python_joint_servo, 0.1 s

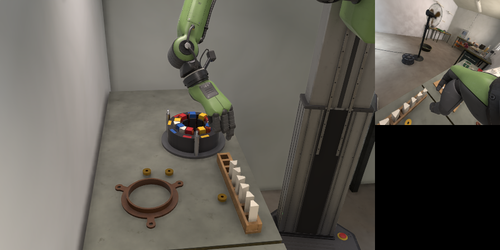R joints -49 109 79 44 85, 430 -462 262, -6 18 -98, 79 61 6, 20, tips 15 22 124, 15 71 125, 6 44 74, -10 40 66. Torso joints 892. Base. Camera 1200 -486 725, -86 -7 -50, -10 100 2
arm.servo_j([-0.857, 1.894, 1.374, 0.765, 1.486])
arm.gripper.move(0.020)
arm.move_thumb(0.015, 0.022, 0.124)
arm.move_index(0.015, 0.071, 0.125)
arm.move_middle(0.006, 0.044, 0.074)
arm.move_ring(-0.010, 0.040, 0.066)
torso.move(0.892)
base.move(0.000, 0.000, 0.000)

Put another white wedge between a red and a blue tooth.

arm.servo_j([-0.862, 1.914, 1.391, 0.793, 1.357])
